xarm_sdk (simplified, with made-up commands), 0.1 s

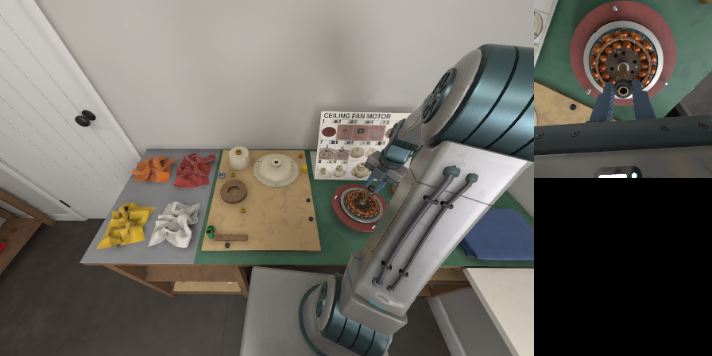R 451 -165 171, 0 0 -100, -73 -68 0, 23. Base. Camera 0 158 717, 64 7 -77, 10 -99 0
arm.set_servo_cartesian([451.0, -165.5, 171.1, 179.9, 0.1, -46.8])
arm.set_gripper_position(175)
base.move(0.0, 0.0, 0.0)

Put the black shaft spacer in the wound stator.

arm.set_servo_cartesian([451.0, -165.5, 165.0, 179.9, 0.1, -46.9])
arm.set_gripper_position(140)
